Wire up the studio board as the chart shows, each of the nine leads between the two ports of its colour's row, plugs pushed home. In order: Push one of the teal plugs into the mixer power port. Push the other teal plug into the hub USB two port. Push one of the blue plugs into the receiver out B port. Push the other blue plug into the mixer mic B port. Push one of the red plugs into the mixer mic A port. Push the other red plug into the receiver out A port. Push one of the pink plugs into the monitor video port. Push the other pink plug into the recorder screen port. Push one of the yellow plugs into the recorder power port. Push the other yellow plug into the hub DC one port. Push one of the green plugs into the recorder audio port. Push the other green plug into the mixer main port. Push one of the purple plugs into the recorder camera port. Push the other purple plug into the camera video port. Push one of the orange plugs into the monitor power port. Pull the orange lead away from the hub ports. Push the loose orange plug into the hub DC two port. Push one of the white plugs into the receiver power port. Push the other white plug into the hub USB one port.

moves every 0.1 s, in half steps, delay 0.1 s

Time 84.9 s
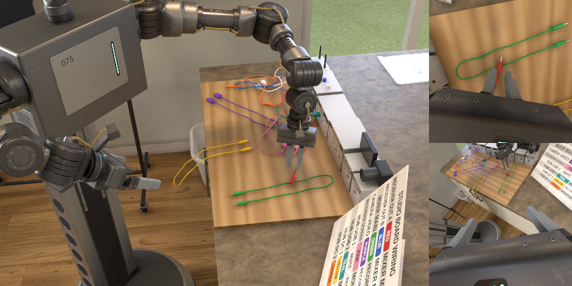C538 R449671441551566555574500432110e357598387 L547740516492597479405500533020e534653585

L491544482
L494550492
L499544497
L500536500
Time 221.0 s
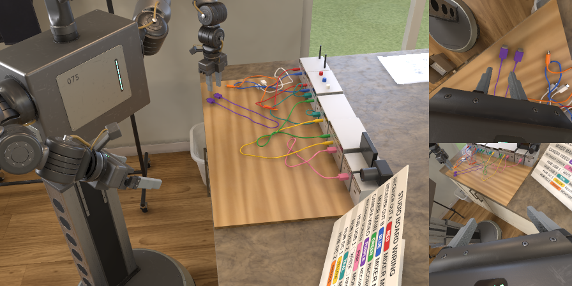C538 R449670442551566555574500432110e353605390 L486737635500600500569500572036e457621664

L500502500
hold
hold
L492506510500498500500
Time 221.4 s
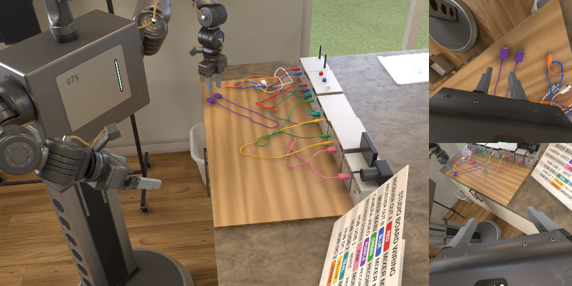C538 R449671442551566555574500432110e353605390 L486738635500600500569500572036e458621664

L483514517501496498500
L482526521501496498500
L483538519500496500500
L489548513e503538510
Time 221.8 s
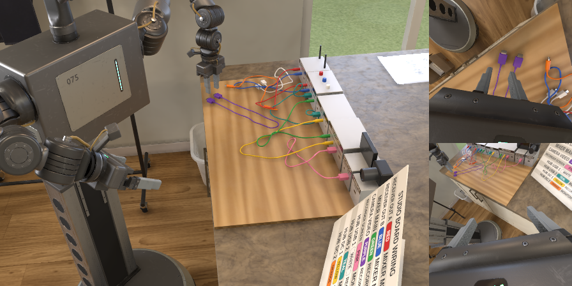C538 R449671441551566555574500432110e353605390 L483742639500600500568500574036e455624666

L495554509
L499550504
L499540502
L498524499
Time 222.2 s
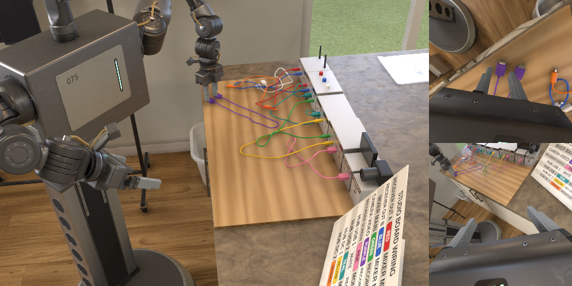C538 R449671442551566555574500432110e353604390 L482752640500600500567500574036e458632667

L501512498500498500494
hold
L500502500500500500500
hold
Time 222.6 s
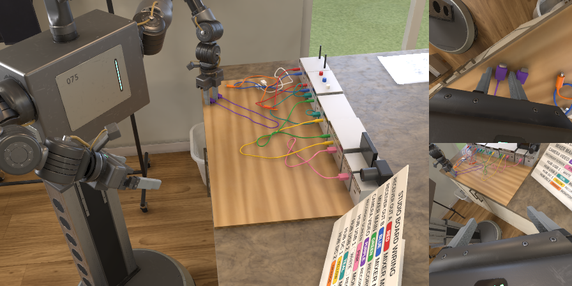C538 R449671441551566555574500432110e353604390 L482755640500600500566500575036e459633667

hold
hold
L498498499500500500494
hold
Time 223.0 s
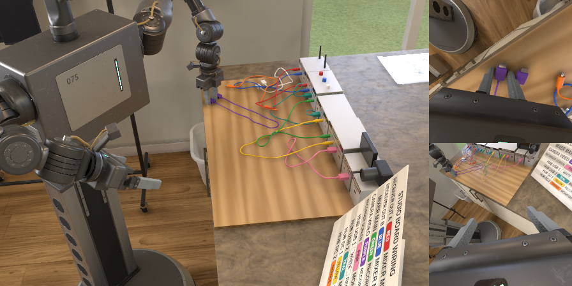C538 R449671442551566555574500432110e353604390 L482755640500600500567500574024e459633667

L500500500500500500494
hold
L500500500500500500494
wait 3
L500498500
L500488500
